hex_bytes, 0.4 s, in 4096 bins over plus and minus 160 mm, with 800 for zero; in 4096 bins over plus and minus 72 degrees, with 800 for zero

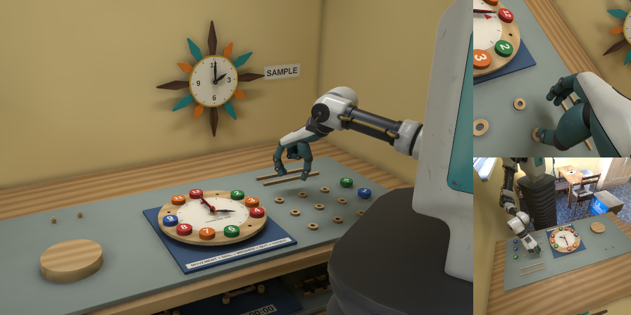R 143 510 1179, 0 100 0, -83 0 56, 45, tips 15 17 124, 24 77 125, 6 77 125, -10 40 66, -21 40 59. Base. Camera 590, 0 37 93, 100 0 0

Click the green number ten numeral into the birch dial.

42B5678018007FE75D862800800800800800800800800800800800800800800800800800800
